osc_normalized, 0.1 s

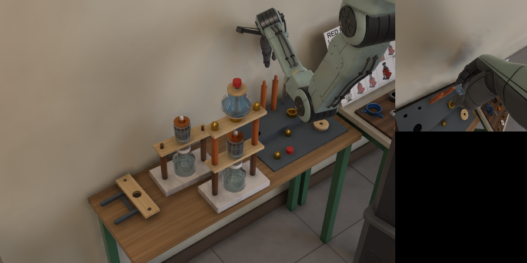R 599 -337 312, 0 0 -100, 40 -92 0, 29, tips 20 32 149, 30 81 150, 8 80 150, -13 49 79. Base. Camera -410 994 1509, 53 -51 -68, -71 -71 -2

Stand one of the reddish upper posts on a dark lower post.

[0.015, -0.100, -0.092, 0.000, 0.000, 0.000, 0.50, 0.000, 0.000, 0.000, 0.000, 0.000, 0.000, 0.000, 0.000, 0.000, 0.000, 0.000, 0.000, 0.000, 0.000, 0.000]
